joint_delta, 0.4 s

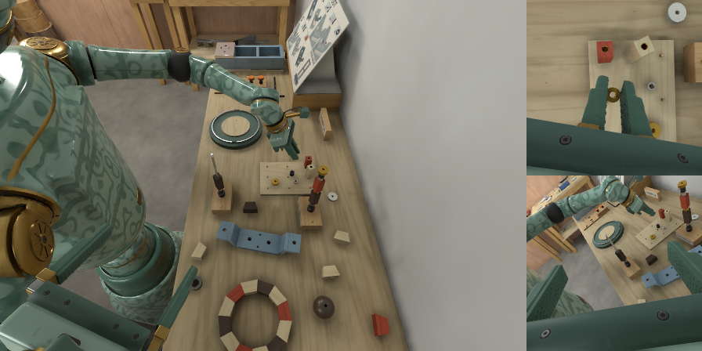R joints -2 50 73 136 -85 111 -31, 261 -328 391, 54 78 -33, 73 -62 -28, 110. L joints 82 11 -85 67 -136 70 7, 640 3 86, 42 -26 -87, -53 -85 0, 15. Torso joints 339. Base. Camera 367 -473 705, 19 56 -81, 95 -32 0

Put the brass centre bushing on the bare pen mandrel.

L603546507639521620531495 B500500500
